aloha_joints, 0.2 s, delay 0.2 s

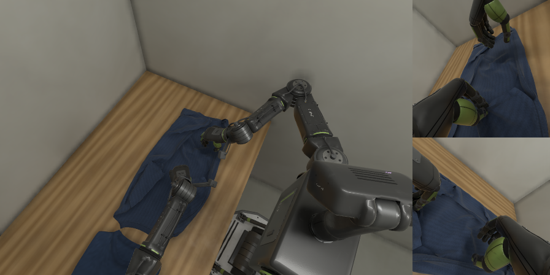R joints 82 57 -90 132 45 -79 78, 431 -186 105, 0 -1 -100, 100 1 0, 32, tips 15 23 125, 21 70 125, 4 71 126, -13 71 122, -28 73 109. L joints 82 30 -96 112 54 -56 46, 443 -7 67, 0 1 -100, -70 71 1, 0, tips 15 -41 124, 22 -51 126, 7 -49 126, -13 -47 122, -28 -49 109. Torso joints 366. Base. Camera 240 235 984, 23 -44 -87, -84 -54 5
[1.428, 0.529, -1.674, 1.950, 0.937, -0.976, 0.805, 0.00, 0.015, -0.041, 0.124, 0.022, -0.051, 0.126, 0.007, -0.049, 0.126, -0.013, -0.047, 0.122, -0.028, -0.049, 0.109, 1.428, 1.002, -1.579, 2.296, 0.789, -1.371, 1.365, 0.34, 0.015, 0.023, 0.125, 0.021, 0.070, 0.125, 0.004, 0.071, 0.126, -0.013, 0.071, 0.122, -0.028, 0.073, 0.109, 0.366, 0.000, 0.000, 0.000]

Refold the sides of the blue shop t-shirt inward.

[1.432, 0.545, -1.663, 1.966, 0.927, -0.987, 0.831, 0.00, 0.020, -0.076, 0.105, 0.018, -0.030, 0.116, 0.005, -0.037, 0.119, -0.013, -0.047, 0.122, -0.028, -0.050, 0.109, 1.428, 1.003, -1.579, 2.297, 0.789, -1.372, 1.365, 0.34, 0.015, 0.023, 0.125, 0.021, 0.070, 0.125, 0.004, 0.071, 0.125, -0.013, 0.070, 0.122, -0.027, 0.072, 0.109, 0.366, 0.000, 0.000, 0.000]
